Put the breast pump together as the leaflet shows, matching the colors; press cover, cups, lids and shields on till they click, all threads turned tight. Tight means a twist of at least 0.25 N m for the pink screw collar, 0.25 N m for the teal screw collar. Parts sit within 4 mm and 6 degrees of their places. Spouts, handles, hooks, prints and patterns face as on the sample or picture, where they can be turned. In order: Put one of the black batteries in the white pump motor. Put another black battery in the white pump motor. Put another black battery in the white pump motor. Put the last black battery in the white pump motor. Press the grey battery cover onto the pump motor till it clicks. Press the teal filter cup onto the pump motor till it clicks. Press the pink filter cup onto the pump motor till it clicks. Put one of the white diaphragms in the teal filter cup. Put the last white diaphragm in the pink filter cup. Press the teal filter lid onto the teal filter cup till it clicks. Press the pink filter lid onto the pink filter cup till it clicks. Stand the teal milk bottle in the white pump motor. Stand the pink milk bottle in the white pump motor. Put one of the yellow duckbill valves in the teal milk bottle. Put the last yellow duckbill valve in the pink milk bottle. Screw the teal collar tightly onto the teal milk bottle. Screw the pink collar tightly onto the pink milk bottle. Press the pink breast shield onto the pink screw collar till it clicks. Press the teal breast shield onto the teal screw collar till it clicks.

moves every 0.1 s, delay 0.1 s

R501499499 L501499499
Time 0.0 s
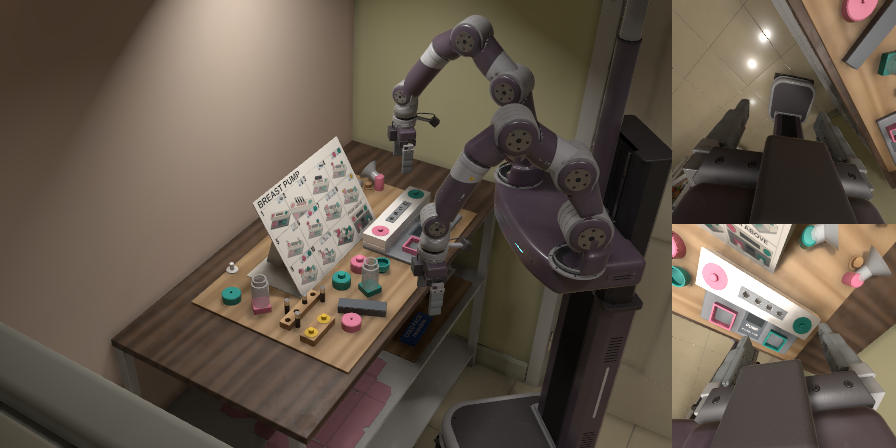C536 R549802738500600500484500599094e587691713 L554812596501600500485500599094e591695596

R501496499 L501497499
R501489499e500491500 L501490500e500491500
R501481499e500482500 L501482500e500482500
R502476500e501478500 L501476499e501478500
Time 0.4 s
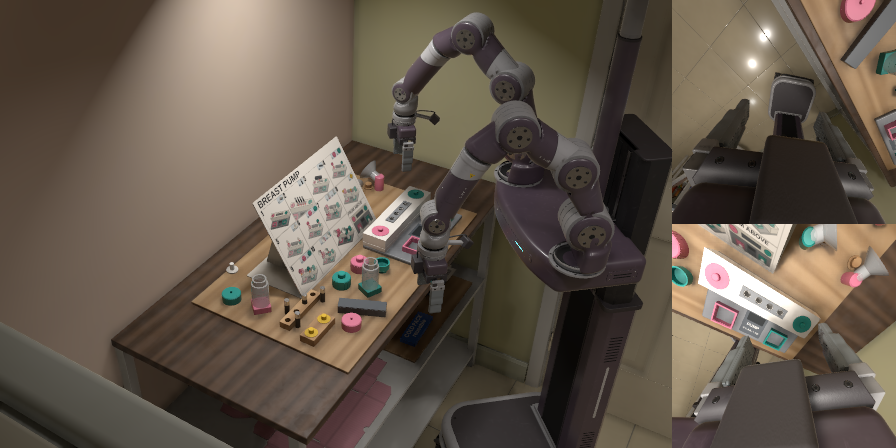C536 R549797738500600500484500599094e588687712 L554807596501600500485500599094e592691596

R502475500e502478499 L502475499e503477500
R501476499e501479499 L502477499e501478500
R501479499e499480500 L501479499e499480500
R501483499e497481501 L500483499e497482500
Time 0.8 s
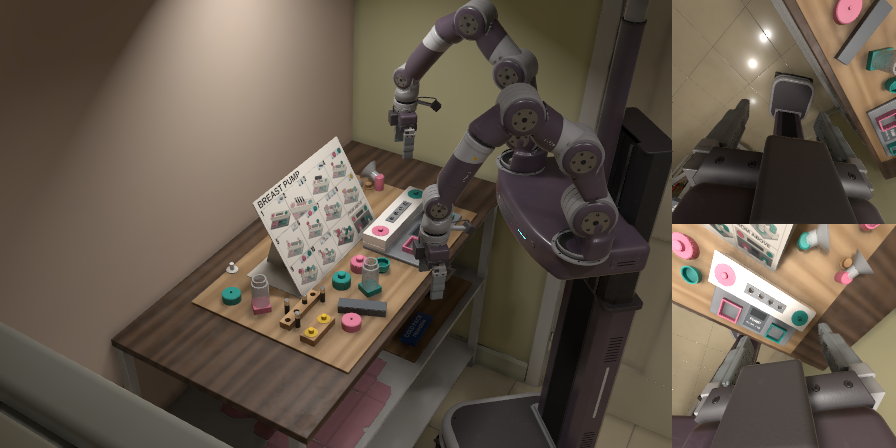C536 R549787738500600500484500599094e588677712 L555797596501600500485500599094e592681596

R501490499e496487502 L501490500e495487500
hold
L501499499
hold
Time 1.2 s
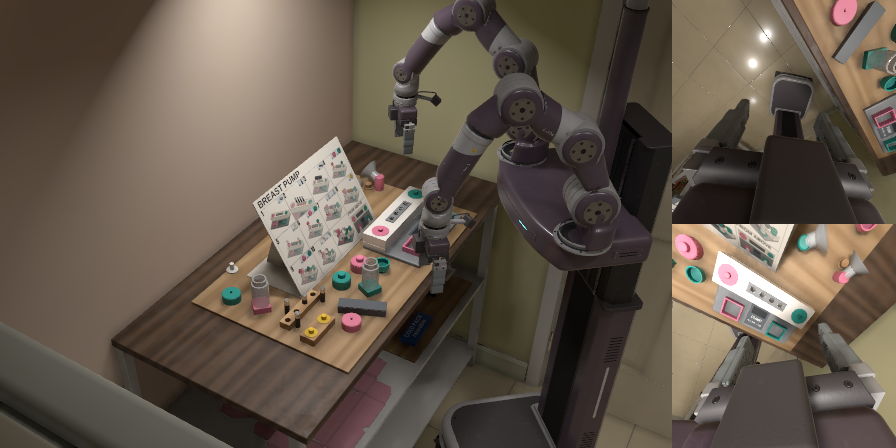C536 R549785738500600500484500599094e587674713 L554795596501600500485500599094e591678596

hold
hold
R504498492 L502499500500500500460
R506498483 L501499500500500500460
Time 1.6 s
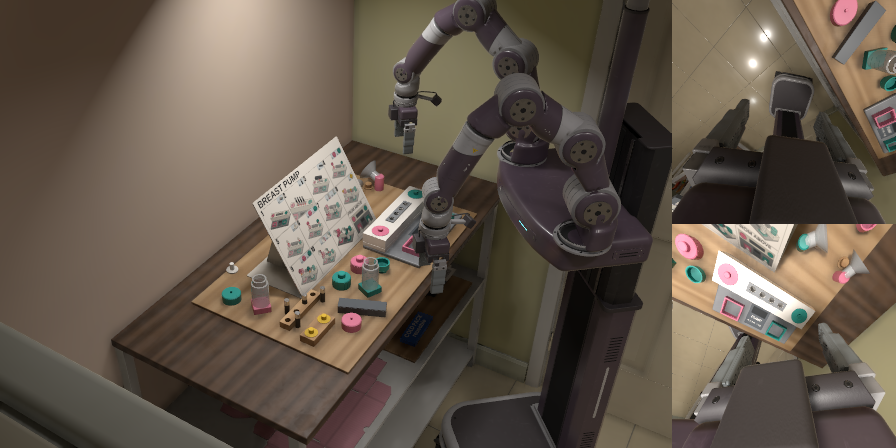C536 R549785737500600500484500599094e588673712 L554795596501600500485500599076e591678596

R510499472 L501499499500500500460
R513499463 L501499498500500500475
R515499456
R516499451
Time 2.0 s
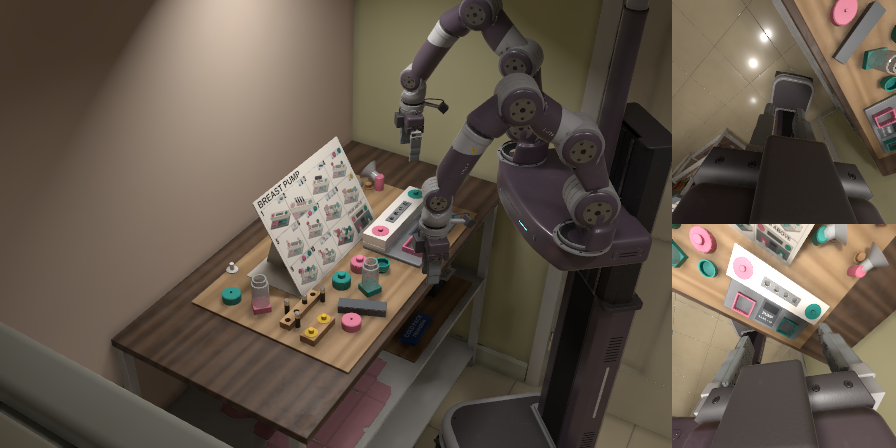C536 R554784722500600501484499599094e591670704 L554795596501600499485501599029e591678596

R518499449
R518499449
R517499450
R517499451
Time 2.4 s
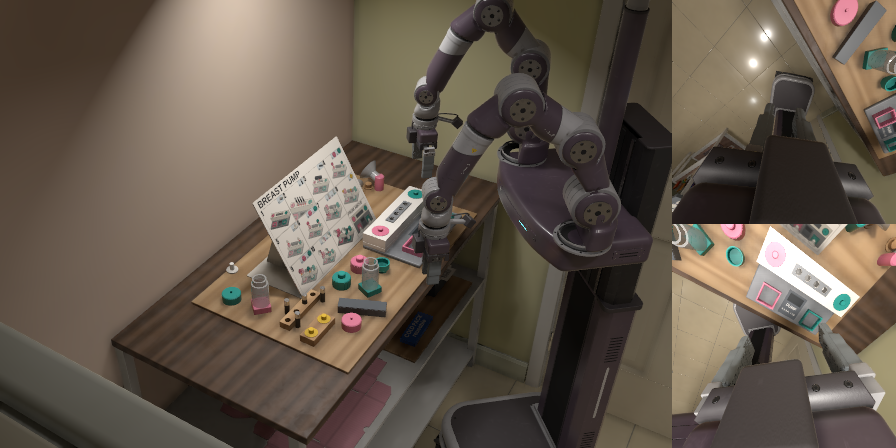C536 R561784700500600501484499599094e596667693 L554795596501600499485501599029e591678596

R515500456
R513500463
R509499473
R507499483
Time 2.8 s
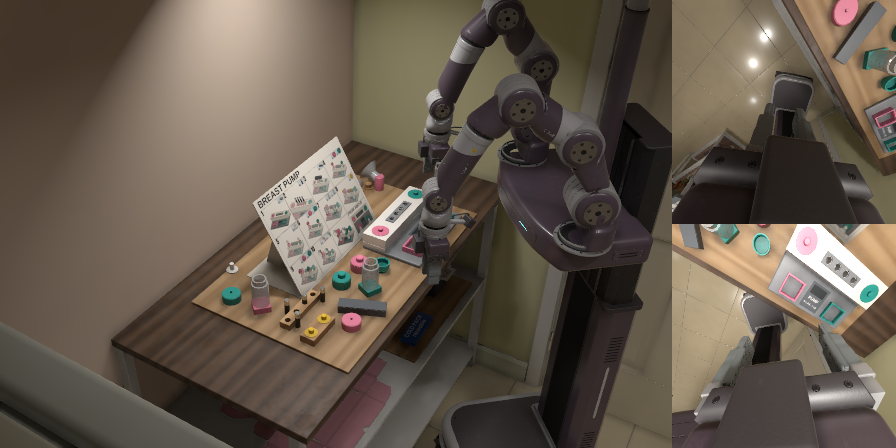C536 R565784684500600501484499599094e599666686 L554795596501600500485501599029e591678596

R504500492
hold
R501499500
hold
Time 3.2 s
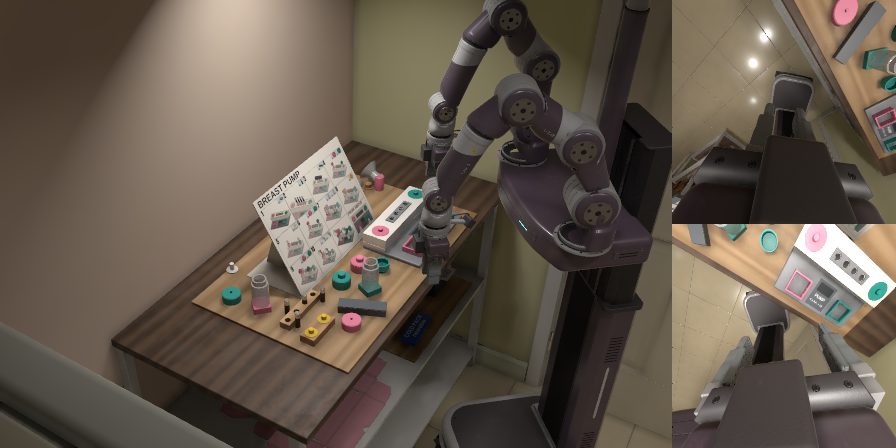C536 R566785682500600500484500599094e600666685 L554795596501600500485501599029e591678596

hold
hold
R502499499 L503499500
R502498499
hold
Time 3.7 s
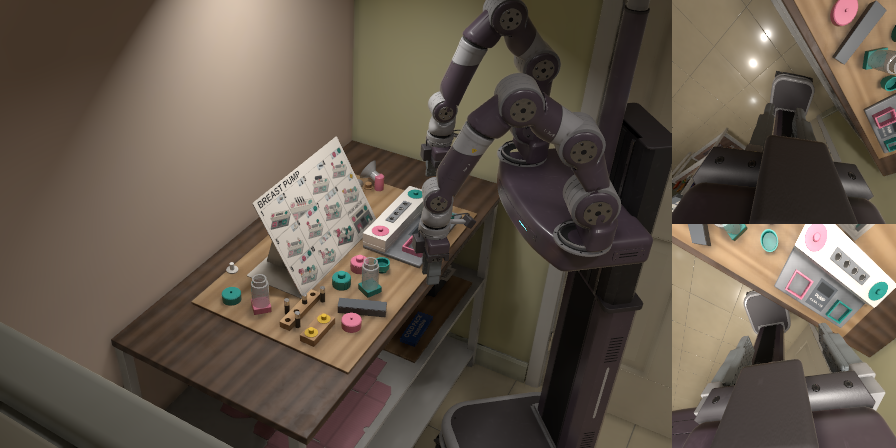C536 R566784681500600500484500599094e600665685 L555795596501600500485501599029e591678596

hold
hold
B500500499
B500501495
B499502489
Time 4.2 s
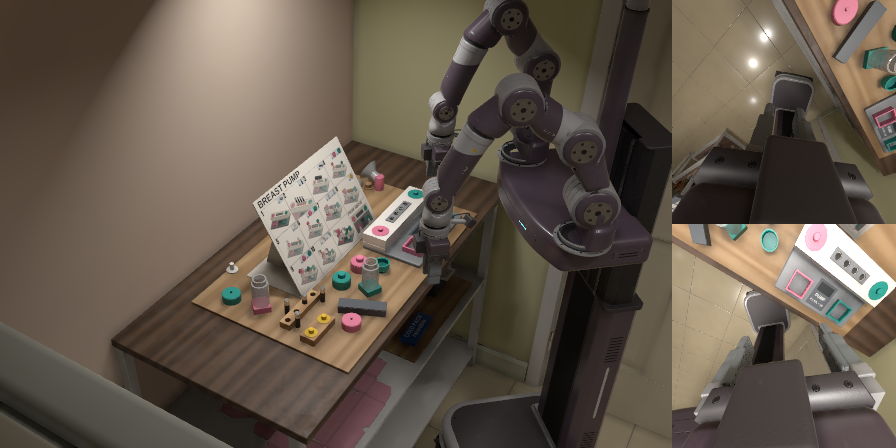C536 R567784682500600500485500599094e600665685 L554795597501600500486501599029e591678596

B499503482
B499504476
B499506471
B499507466
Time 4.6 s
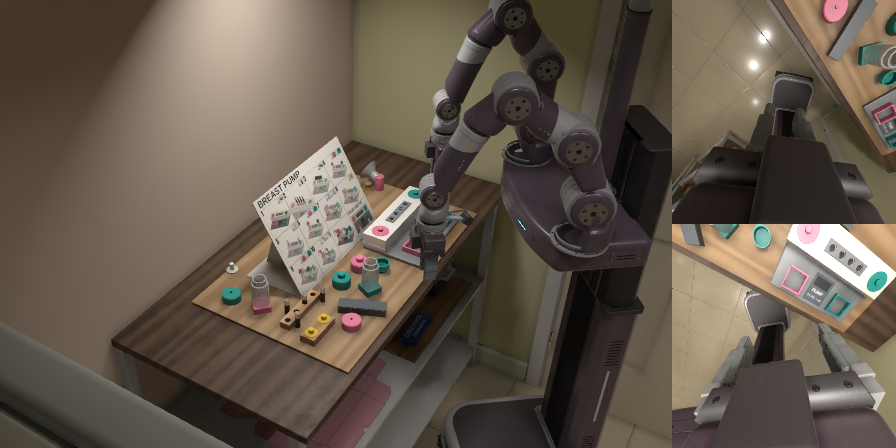C536 R570784686500600500492500600094e604665687 L552795601501600499493501600029e588678598

L501499499 B498507460
B498508455
B498509450
B498510445
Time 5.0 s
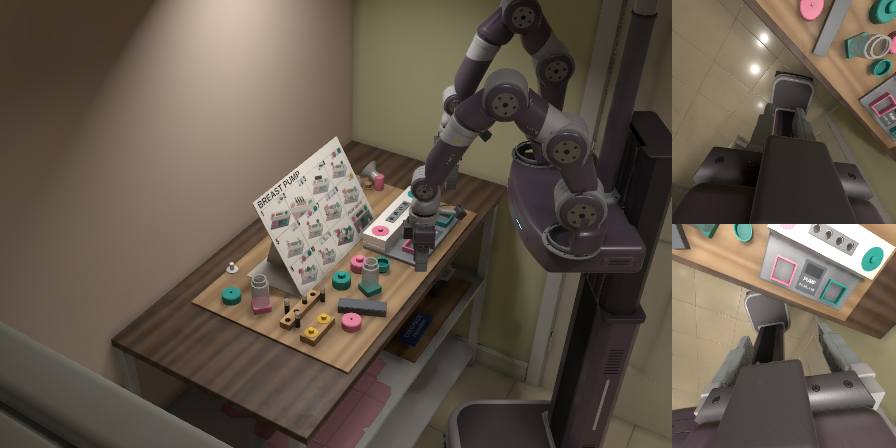C536 R579784693500600500508500600094e612665688 L548795613501600499508501600029e584678603

B498511441
B498512437
B497513433
B497513429
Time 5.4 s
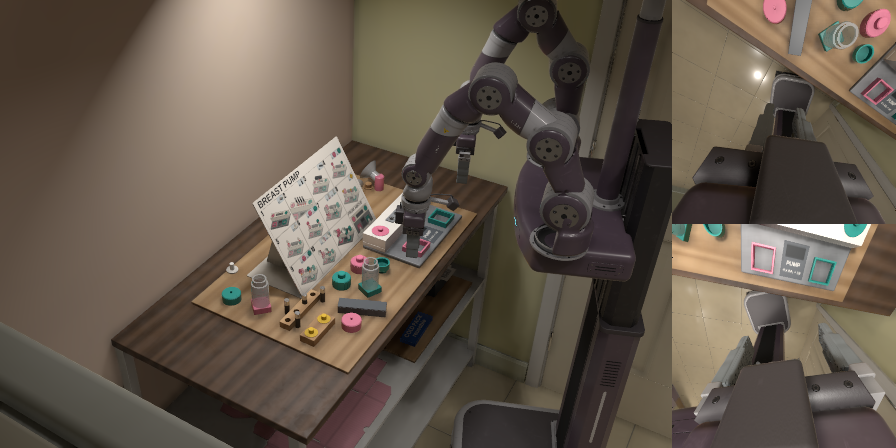C536 R590784699500600500525500597094e623665689 L546795625501600499525501597029e579678610

B497513426
B497514424
B497515421
B498515419
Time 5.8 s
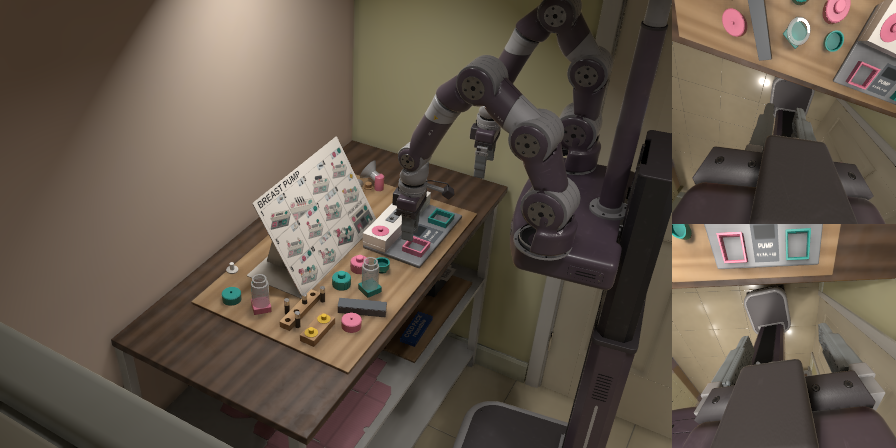C536 R607784705500600500547500589094e636665687 L546795643501600499547501588029e575678621

B498515418
B497516417
B497516416
B497516416
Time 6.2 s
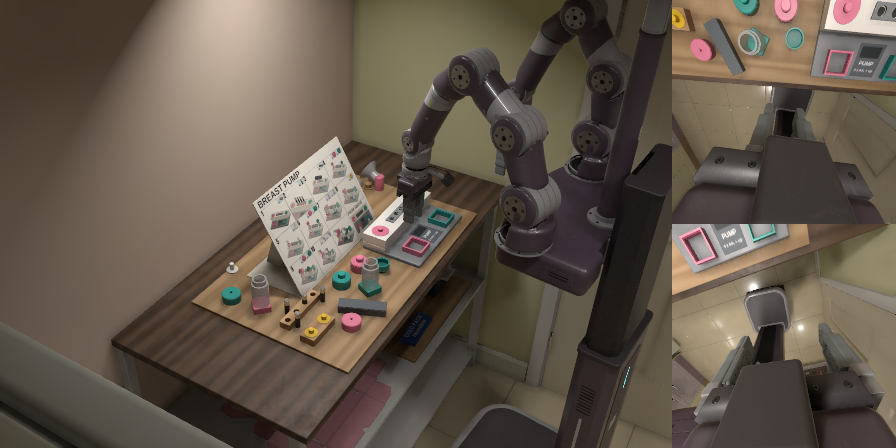C536 R625784706500600500568500574094e649665682 L551795662500600499568501573029e574678633

B497515416
B497515417
B497515418
B497515419
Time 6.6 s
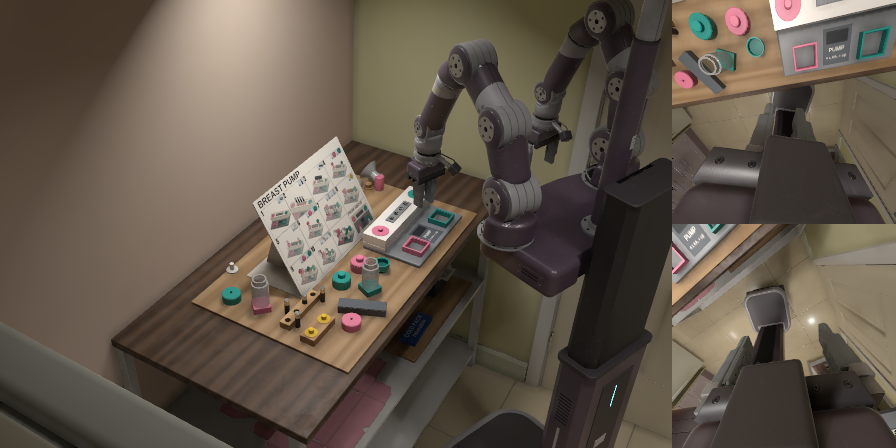C536 R644784703500600500584500554094e661665673 L561795679500600499584501554029e575678645

B497515420
B498515423
B498514426
B497513429
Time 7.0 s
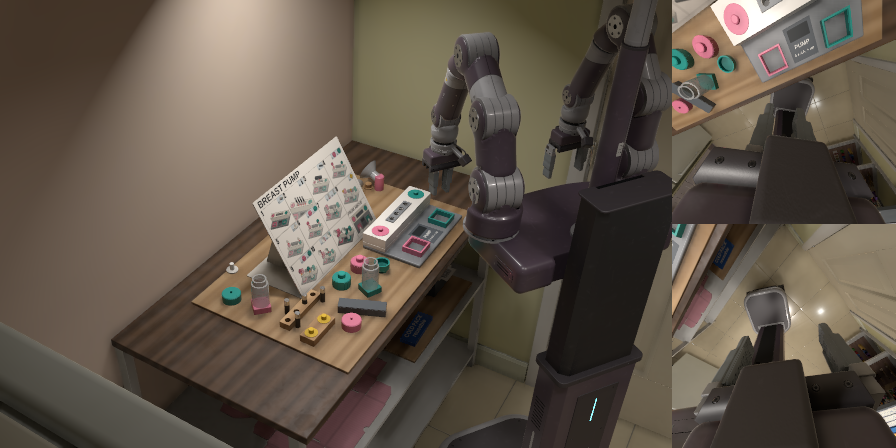C536 R660784695500600500595500533094e669665663 L574795692500600499595501532029e580678656

B497512432
B498512436
B498511440
B498510444
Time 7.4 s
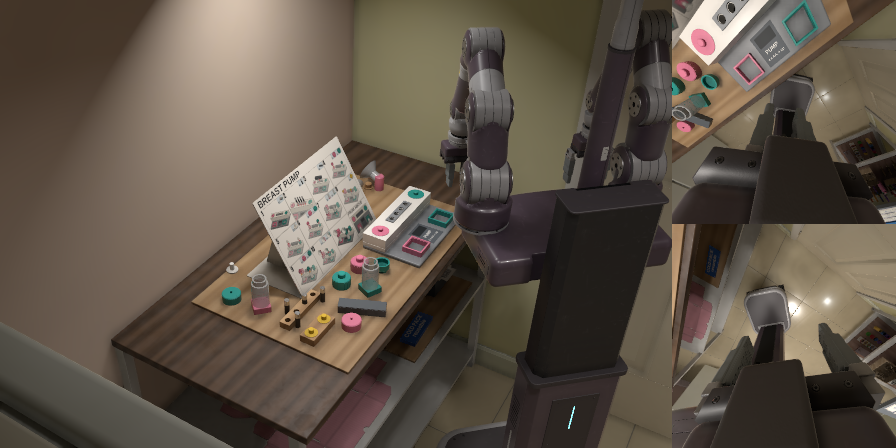C536 R673784685500600500599500511094e674665653 L588795701499600499599501511029e585678664

B498509449
B498509454
B498508459
B498507465
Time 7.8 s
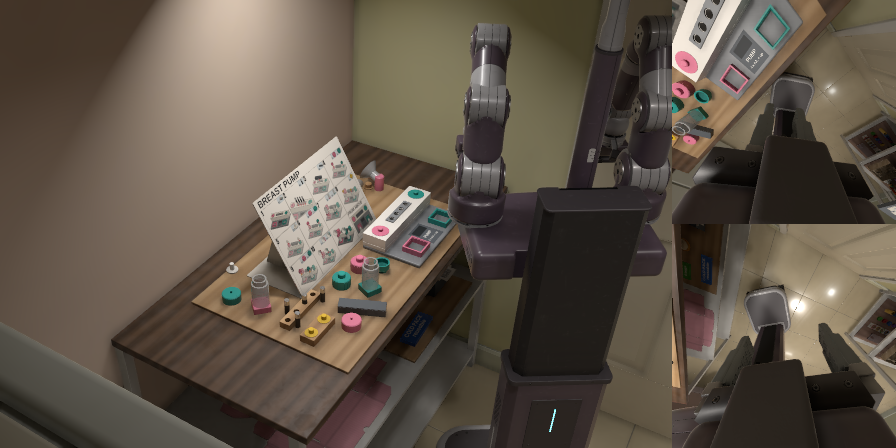C536 R679784678500600500600500498094e677665645 L597795705499600499600501497029e590678669

B499505470
B499504475
B499503482
B499502488
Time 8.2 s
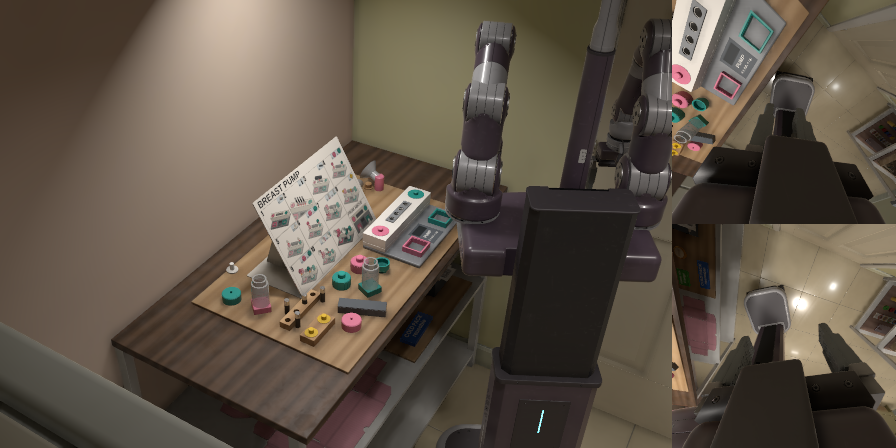C536 R682784674500600500600500491094e678665640 L603795706499600499600501490029e593678671

B500501493
hold
hold
hold
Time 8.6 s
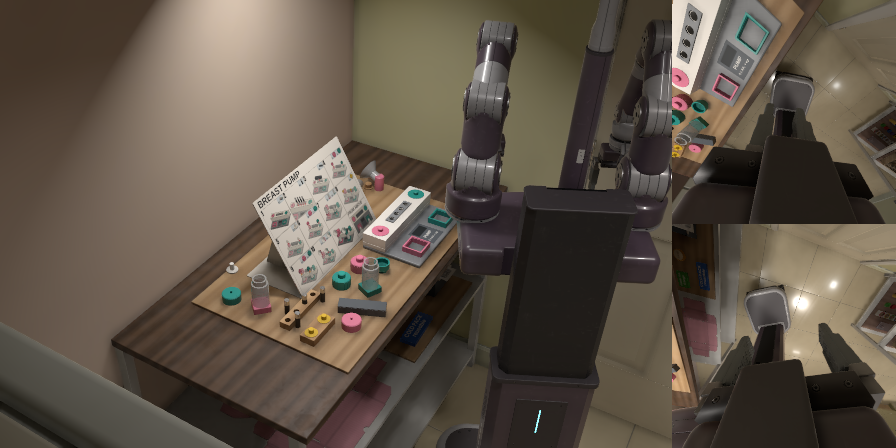C536 R683784673500600500599500490094e678665640 L603795706499600499599501489029e593678671

L492501498
L483503497500499500500
L471506496500498500500
L461508494500498500500
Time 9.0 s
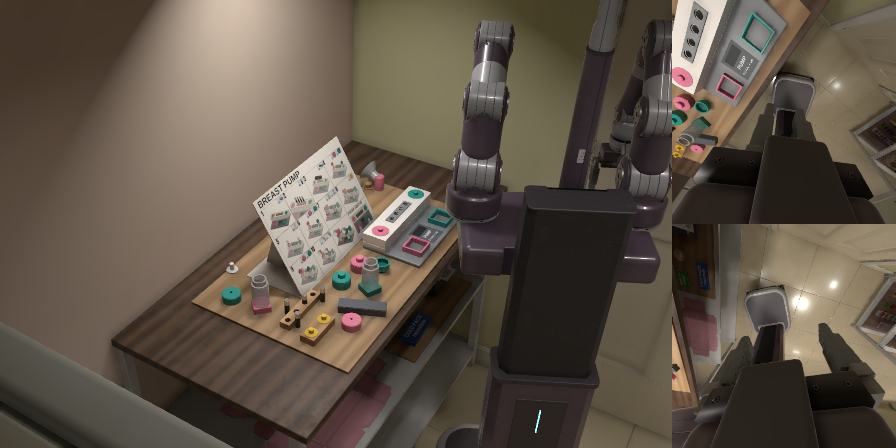C536 R683784673500600500599500490094e678665640 L596796706500600499600500491029e590678672

L454510491500498500500
L451511488501497500500
L450511484501497500500
L450511482500498501500
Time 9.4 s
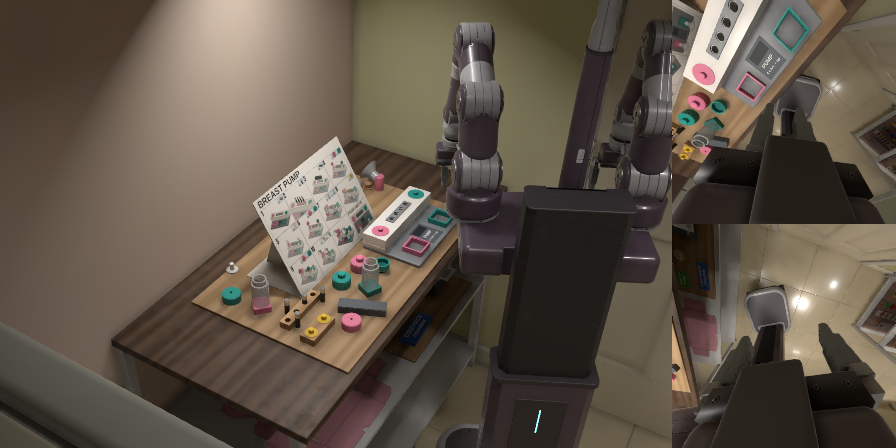C536 R683784673500600500599500490094e678665640 L575801701501600499600499495029e577680674

L451512479500498501500
L452512478501497501500
L452511476500497501500
L453511474500497501500
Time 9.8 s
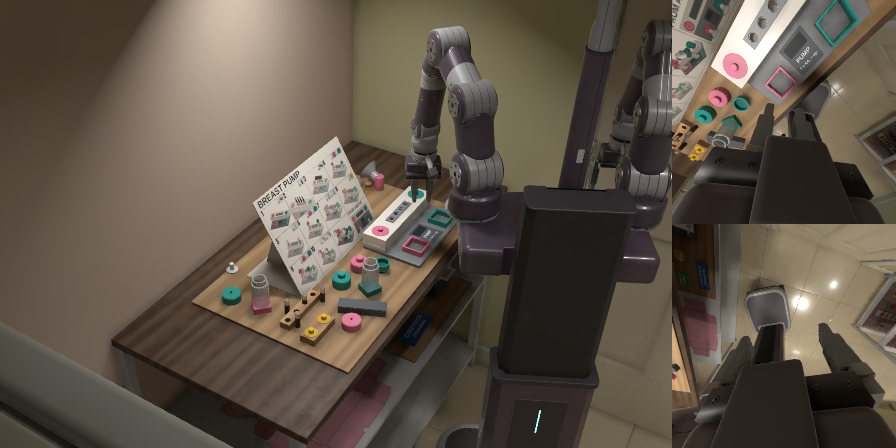C536 R683784673500600500599500490094e678665640 L554807692502600500600498498029e562683672

L453512473500497502500
L454512471500497502500
L455511471500497501500
L456512470
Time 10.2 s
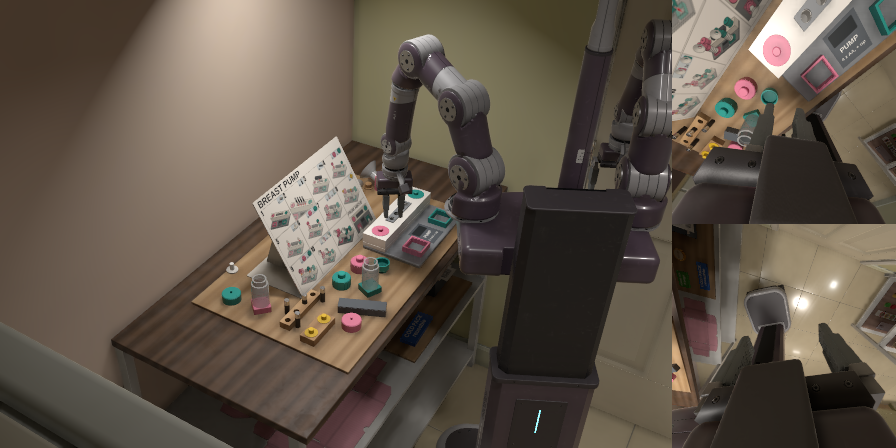C536 R682784673500600500599500490094e678665640 L534812681501600500600499503029e545687667

L457512468500498502500
L458512467500497502500
L458511467499497501500
L458511466499497501500
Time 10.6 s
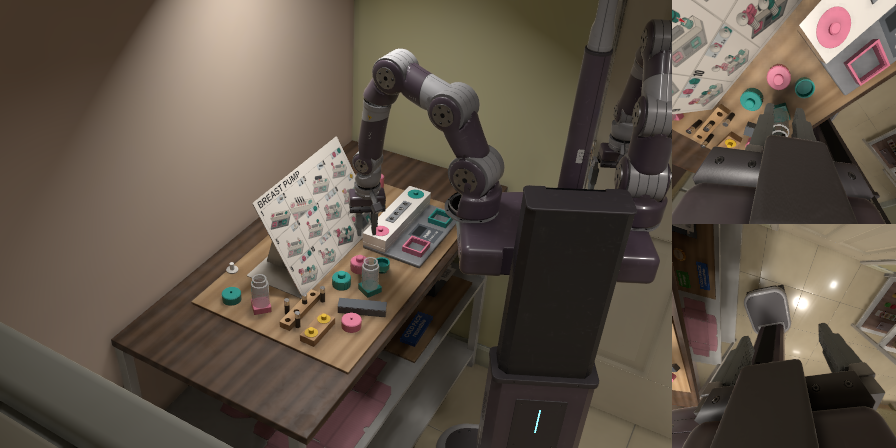C536 R682784673500600500599500490094e678665640 L516818668501600501600499506029e531693657

L459512465499497501500
L460512465500497501500
L461512465500498501500
L461512465499497501500
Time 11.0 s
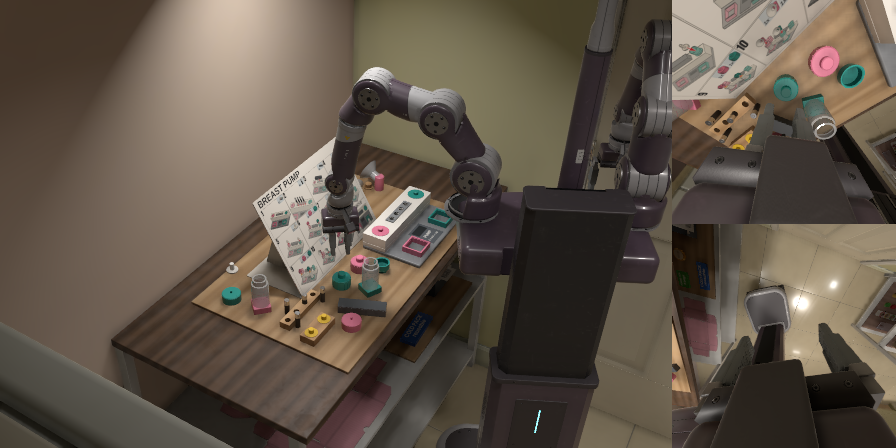C536 R682784673500600500599500490094e678665640 L498823653501600501599499510029e519700646

L462512464499497501500
L463512464499498502500
L468512468499498501500
L474511473499498501500
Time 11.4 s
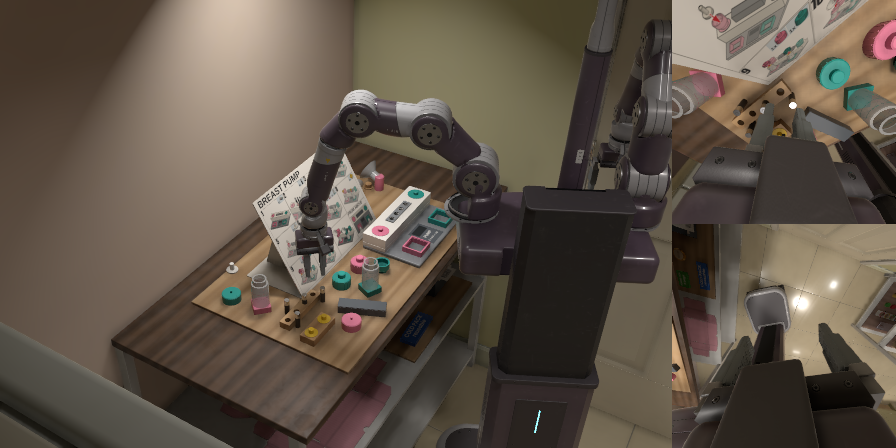C536 R682784673500600500599500490094e678665640 L482829639501600501599499514029e511708635

L482510482
L491509490500499501500
L497505497
L499501499
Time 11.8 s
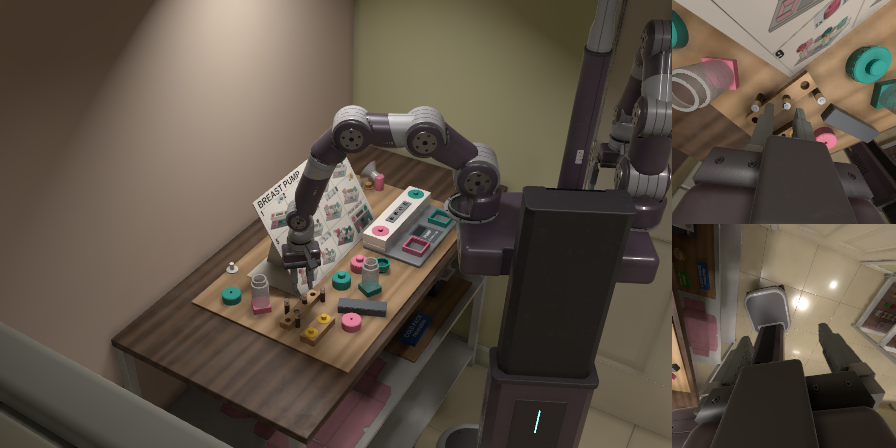C536 R682784673500600500599500490094e678665640 L477833634501600501599499515029e508714631

hold
hold
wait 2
L502498501
L502498502
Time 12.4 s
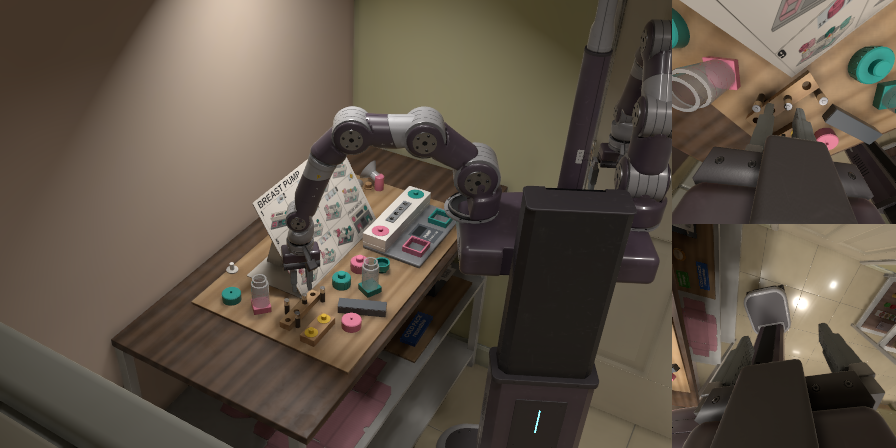C536 R682784673500600500599500490094e678665640 L477833634500600500599500516029e508713631

hold
hold
hold
L503505500500499500500
L505511500
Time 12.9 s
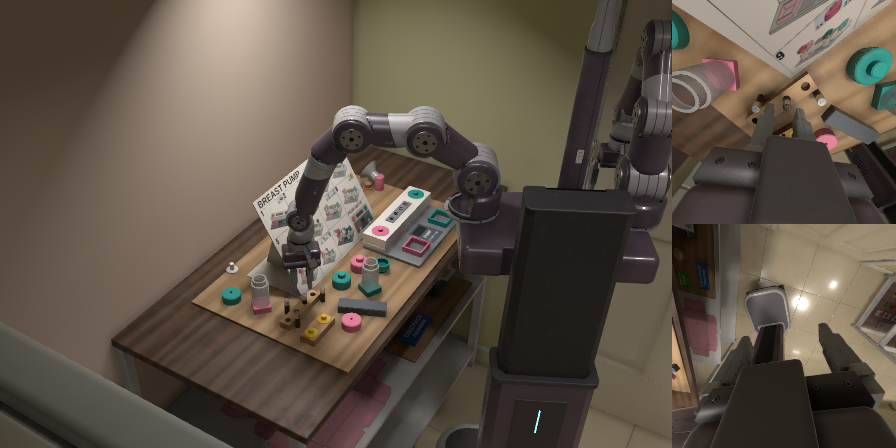C536 R682784673500600500599500490094e678665640 L477833634500600500599500516029e508714631

L505514500499499500500
L504515500
L502513500500499501500
L502510500
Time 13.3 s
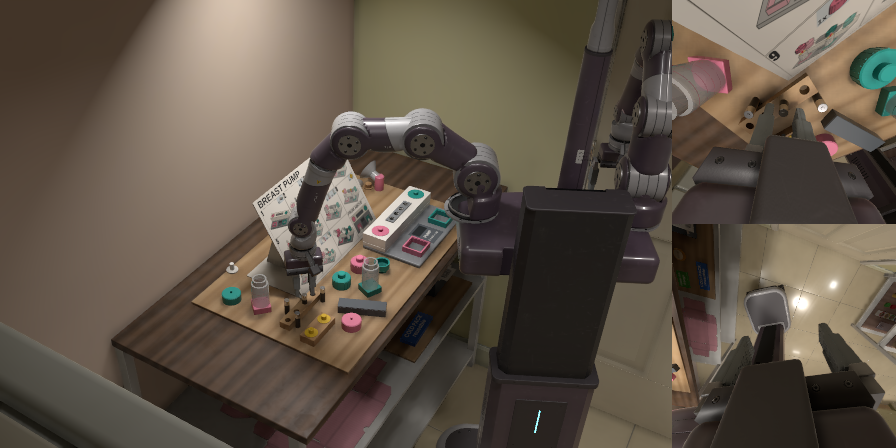C536 R682784673500600500599500490094e678665640 L478840634500600500599500517029e507719632

L501504499
hold
L500499500
L501499500500500500480
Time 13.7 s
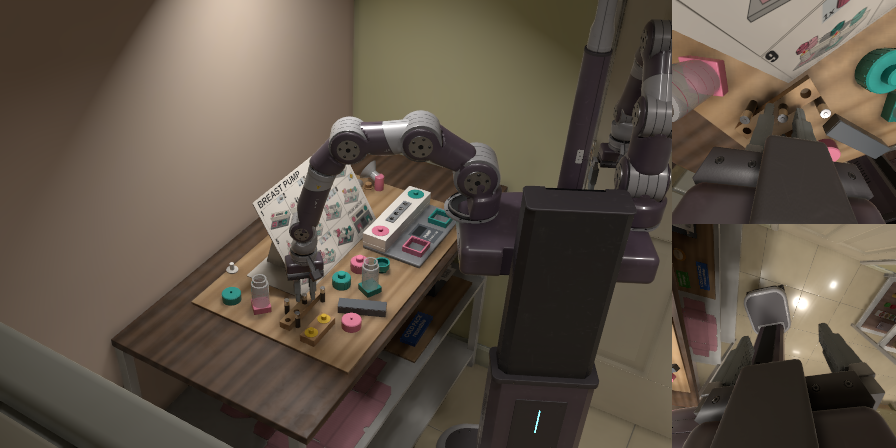C536 R682784673500600500599500490094e678665640 L478842634500600500598500518029e507721632

L501499500
hold
hold
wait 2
L501491500
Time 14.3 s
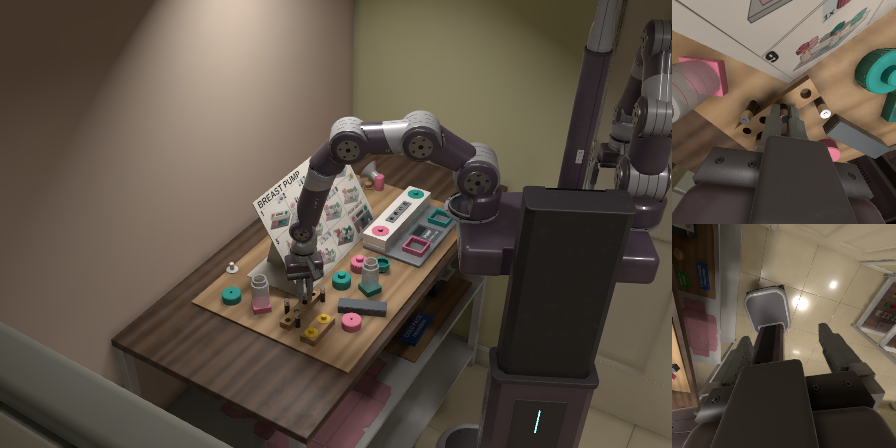C536 R682784673500600500599500490094e678665640 L478842634500600500598500518013e507721632

L501482500
L503474502
L506468506
L514468517
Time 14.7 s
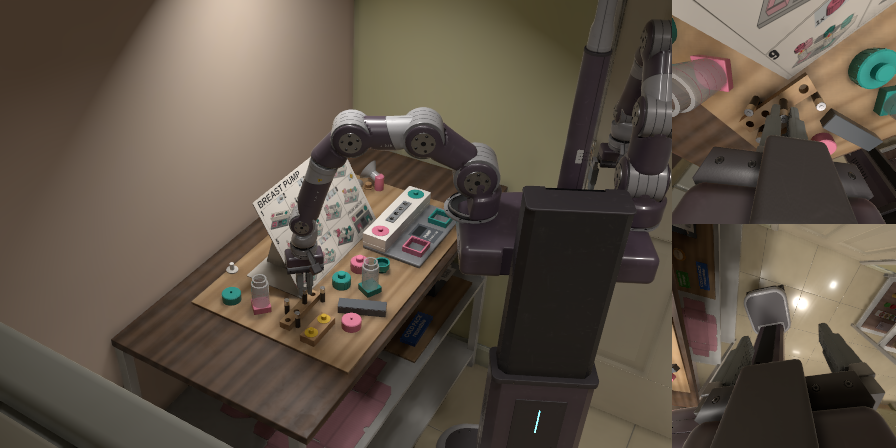C536 R682784673500600500599500490094e678665640 L479834635499600500598501518013e510711632

L522473529
L528482538
L532490543
L533494544
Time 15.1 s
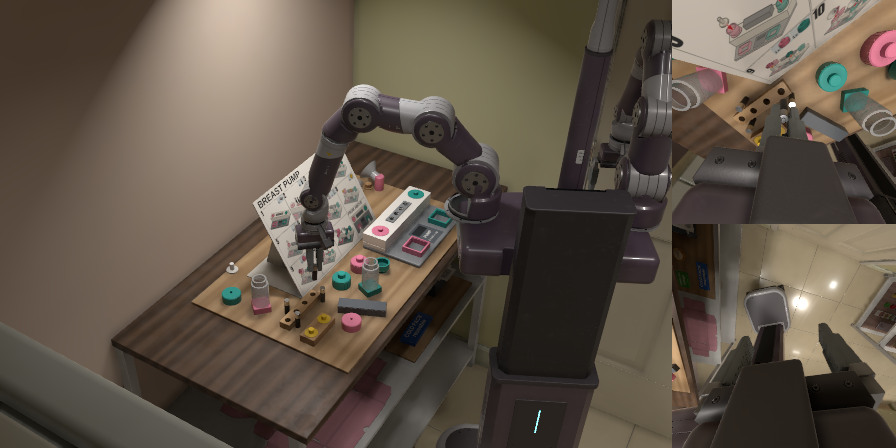C536 R682784673500600500599500490094e678665640 L489824648499600499598501518013e517701643

L533496543
L533497542
L533496543
L533496543
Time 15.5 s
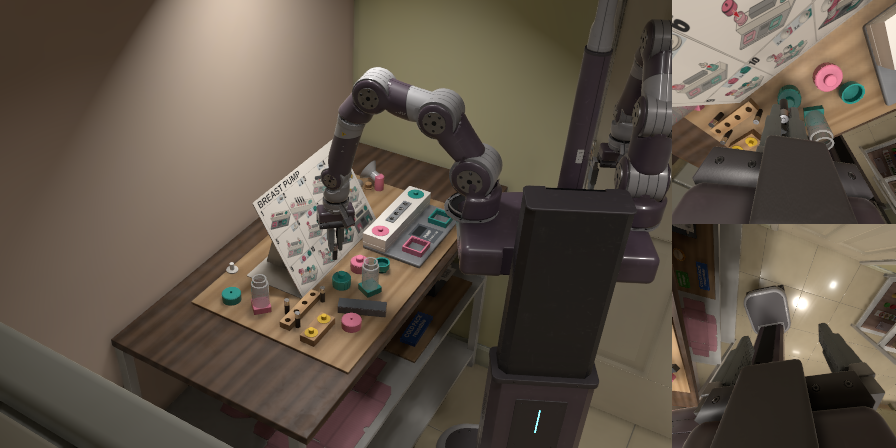C536 R682784673500600500599500490094e678665640 L502822666499600499598501518013e526699657

L533496543
L534497543
L534496544
L533496544
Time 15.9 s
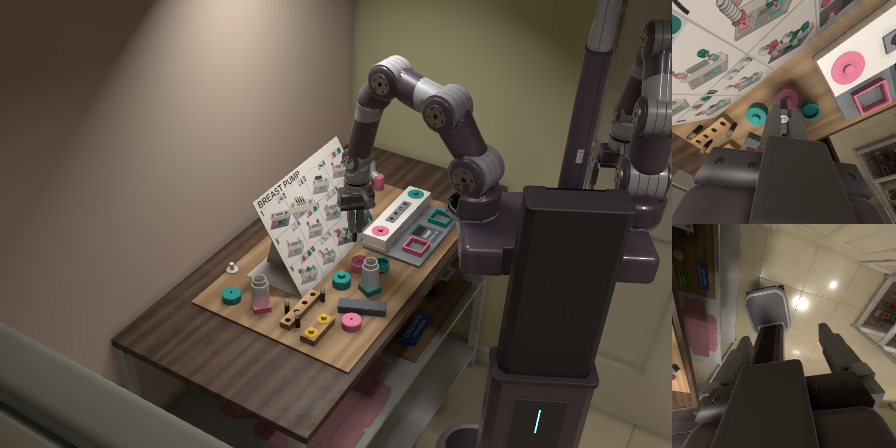C536 R682784673500600500599500490094e678665640 L517821685499600499598501518013e537698670

L533497543
L533499542
L533499542
L533500543
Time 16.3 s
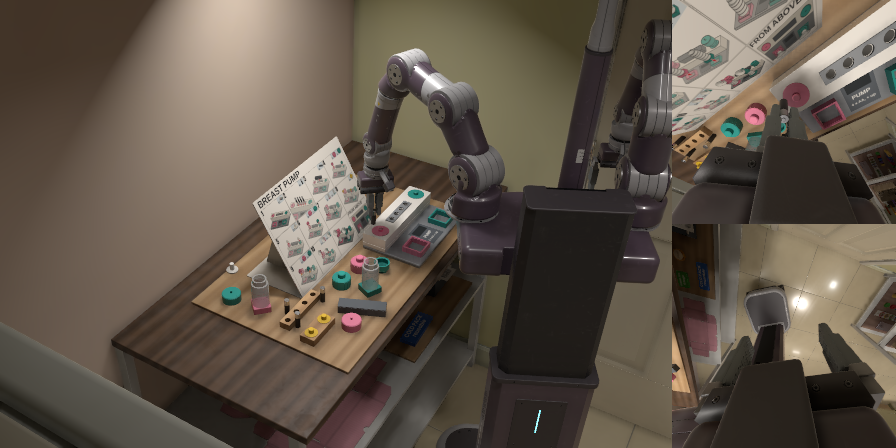C536 R682784673500600500599500490094e678665640 L530820704499600499598501518013e548699681

L533502543
L532503543502500499500
L532503541
L529503537
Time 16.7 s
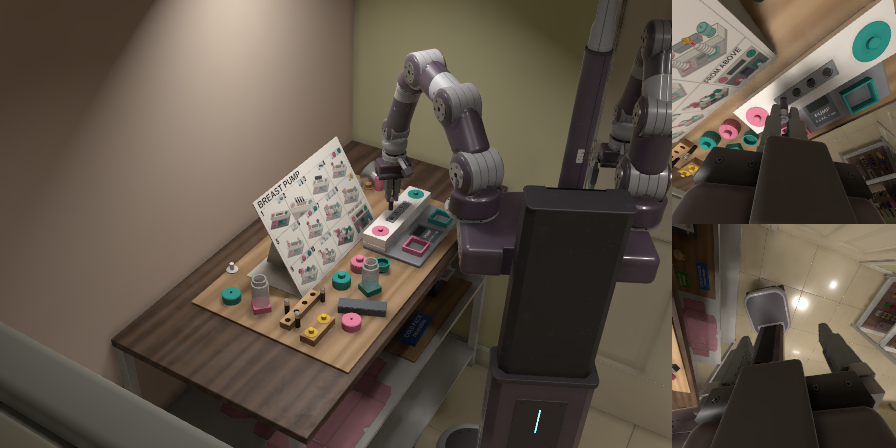C536 R682784673500600500599500490094e678665640 L544821723499600499598501518013e558704690

L524504531
L516506521
L509508511
L504505504
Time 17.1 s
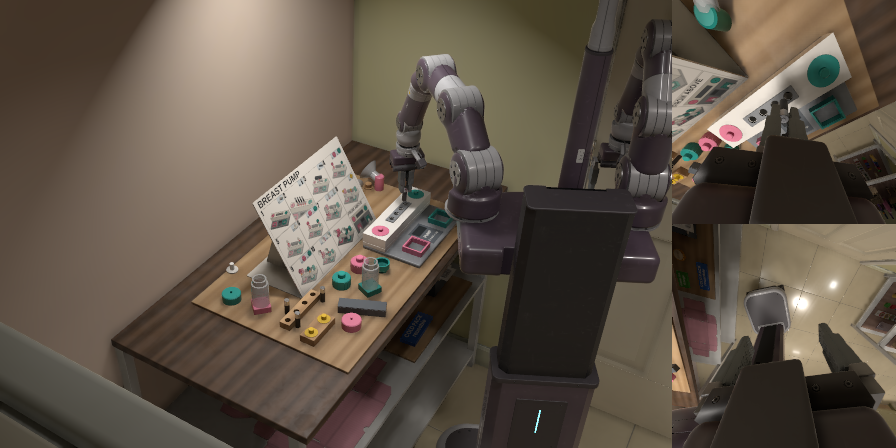C536 R683784673500600500599500490094e678665640 L553823735500600500598500518013e563710695

hold
hold
hold
hold
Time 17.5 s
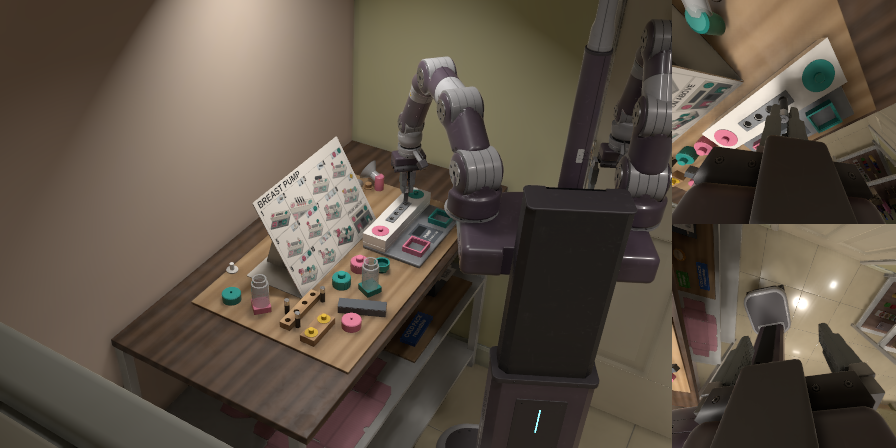C536 R682784673500600500599500490094e678665640 L554824735500600500598500518013e564710695

L500500498
hold
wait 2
L501500498
L501502498499500499500
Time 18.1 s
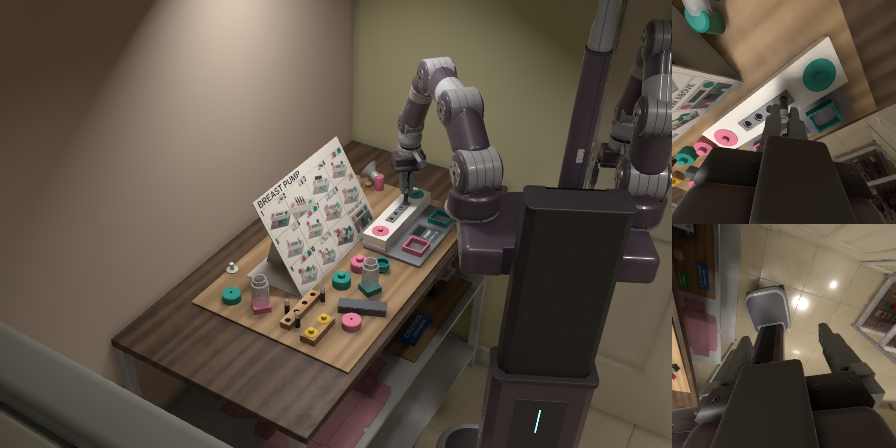C536 R682784673500600500599500490094e678665640 L554825735500600500598500518013e564710695

L500504498
L500504498
L500504499
L500504499
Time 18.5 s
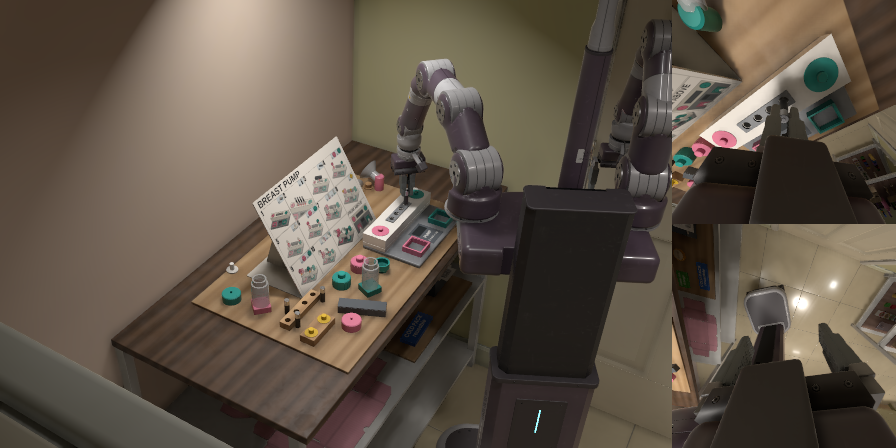C536 R682784673500600500599500490094e678665640 L554827735501600499598499518013e563712696

L500504499
L501505499
L501504499
L500504499
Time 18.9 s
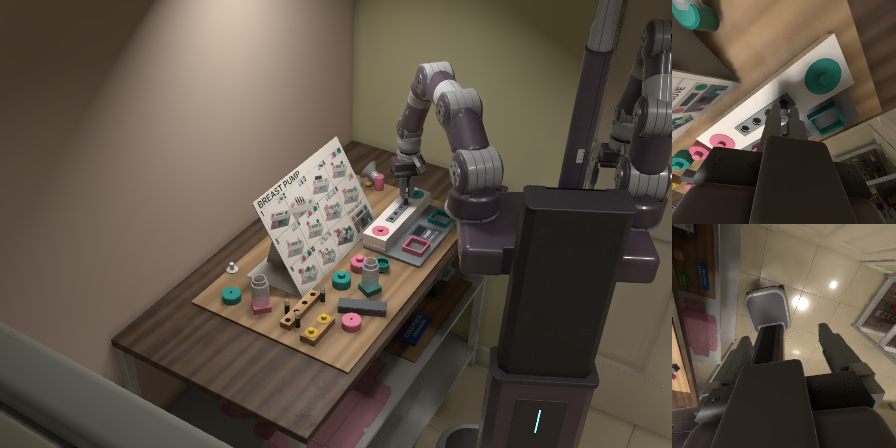C536 R682784673500600500599500490094e678665640 L554830735501600499598499518013e563714696

L500504499
L500504499
L501504499
L501504499
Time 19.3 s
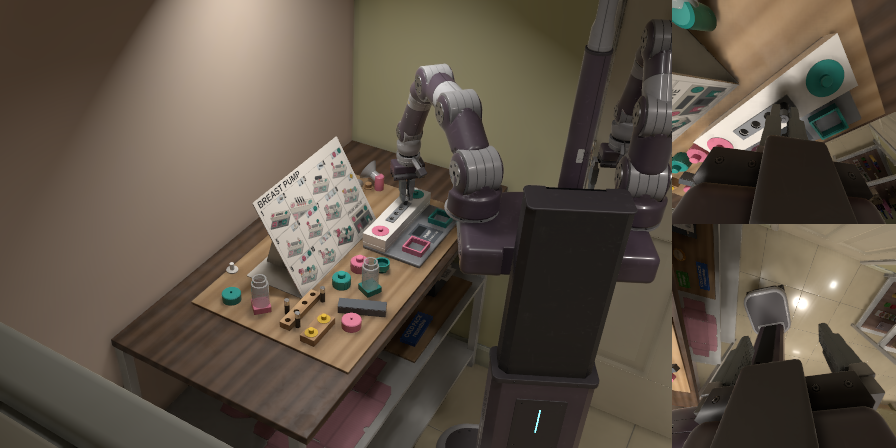C536 R682784673500600500599500490094e678665640 L554832735501600499598499518013e563716697

L500504499
L500505499
L500505499
L501504499
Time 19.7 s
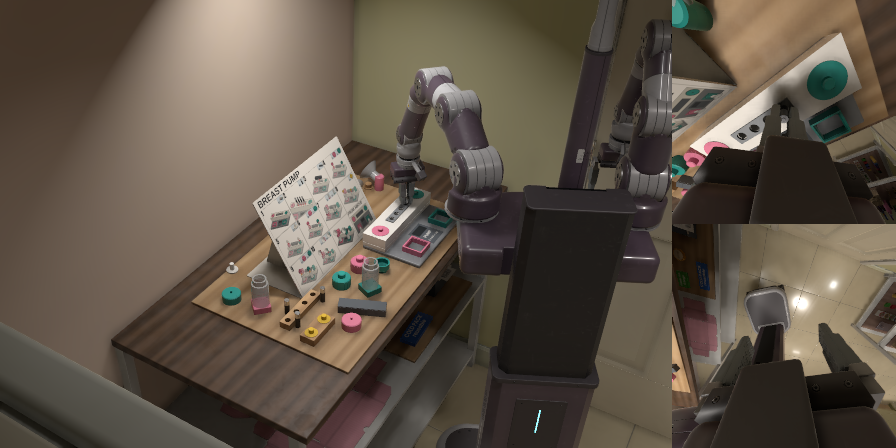C536 R682784673500600500599500490094e678665640 L554835735501600499598499518013e563718697

L501502499
hold
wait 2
L500499499500500500510
hold
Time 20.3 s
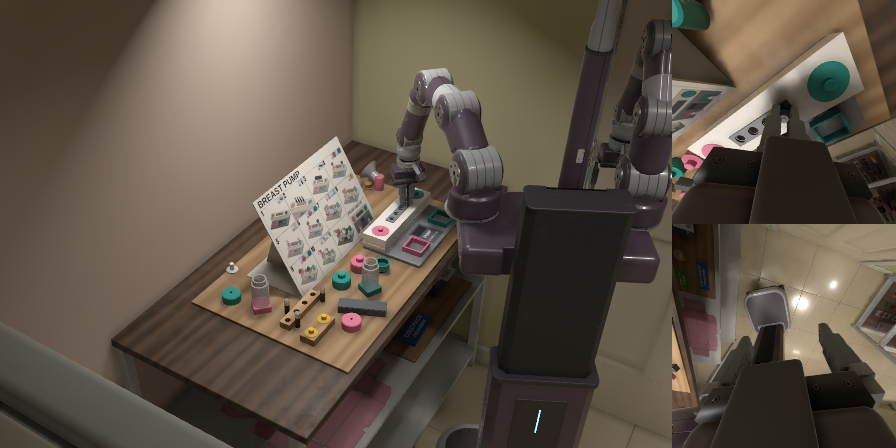C536 R682784673500600500599500490094e678665640 L554835735501600499598499518013e563719698

hold
hold
L500495498
L500487498
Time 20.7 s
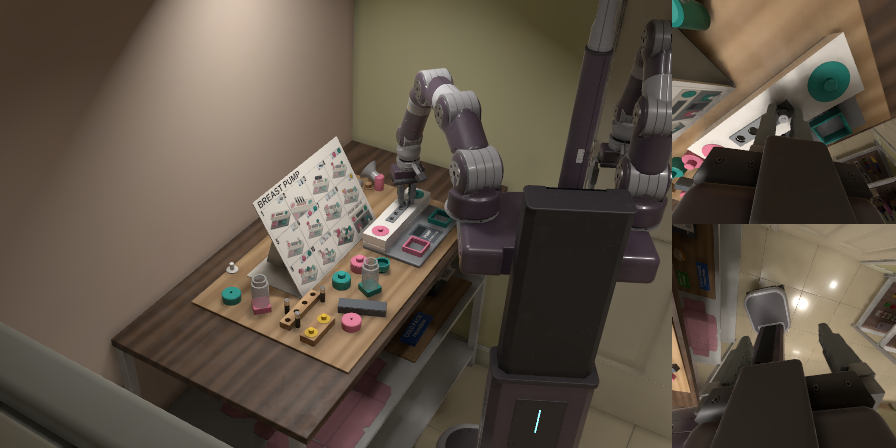C536 R682784673500600500599500490094e678665640 L554835734501600499598499518023e563719697

L497481494
L492479486500499500500
L484483474499497500500
L476492463499495500500
